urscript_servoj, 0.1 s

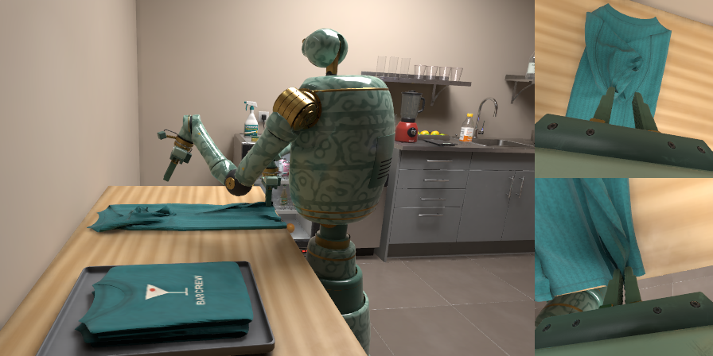R joints 64 23 -97 113 87 -102 81, 320 -51 31, 0 1 -100, 69 -72 0, 6. L joints 37 3 -5 100 44 -146 100, 546 291 163, 30 30 -90, 70 -71 0, 30. Torso joints 346. Base. Camera -522 1274 523, 53 -82 -24, -83 -55 5
servoj([1.1210, 0.4045, -1.6870, 1.9680, 1.5110, -1.7751, 1.4097]) # right
rq_move(242) # right
servoj([0.6438, 0.0544, -0.0920, 1.7385, 0.7748, -2.5493, 1.7396]) # left
rq_move(186) # left
set_torso([0.346])
set_base([0.000, 0.000, 0.0000])

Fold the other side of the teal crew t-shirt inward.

servoj([1.1597, 0.4320, -1.6651, 1.9898, 1.5784, -1.7839, 1.3925]) # right
rq_move(239) # right
set_base([0.000, 0.000, 0.0001])
